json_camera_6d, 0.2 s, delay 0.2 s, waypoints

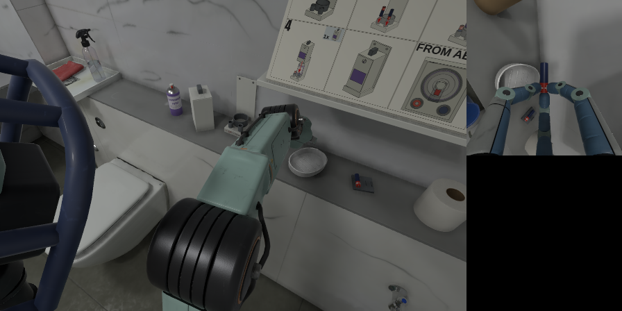R 210 -60 770, 43 5 90, 74 -59 -32, 7, tips 0 -14 146, 12 7 146, -6 4 143. Base. Camera 642, 0 -70 -71
{"arm": {"position": [0.210, -0.060, 0.770], "rotation": [-0.517, -0.806, 0.289, 0.743, -0.590, -0.317], "gripper": 0.007, "thumb": [0.000, -0.014, 0.146], "index": [0.012, 0.007, 0.146], "middle": [-0.006, 0.004, 0.143]}, "base": [0.000, 0.000, 0.000]}

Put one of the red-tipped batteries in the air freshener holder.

{"arm": {"position": [0.118, -0.121, 0.800], "rotation": [-0.869, -0.371, 0.328, 0.307, -0.923, -0.231], "gripper": 0.000, "thumb": [0.000, -0.004, 0.141], "index": [0.002, -0.005, 0.138], "middle": [-0.002, 0.002, 0.140]}, "base": [0.000, 0.001, 0.000]}
